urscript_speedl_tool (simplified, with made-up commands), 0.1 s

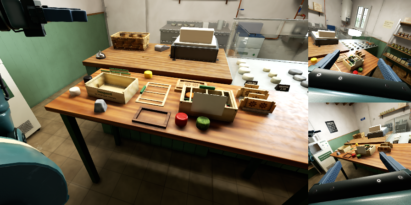R 468 205 57, -38 7 92, 92 5 38, 110. L -180 35 409, 89 7 45, 46 -3 -89, 110. Base. Head 28 36. Camera 1338, 0 58 81, 100 0 0

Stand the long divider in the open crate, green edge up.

right: speedl(in_tool([-0.001, 0.000, 0.000, 0.00, 0.00, 0.00]), a=5)
right: rq_move(0)
left: speedl(in_tool([0.001, 0.001, 0.000, 0.00, 0.00, 0.00]), a=5)
left: rq_move(0)
set_base([0.000, 0.000, 0.00])
set_head([0.00, 0.00])
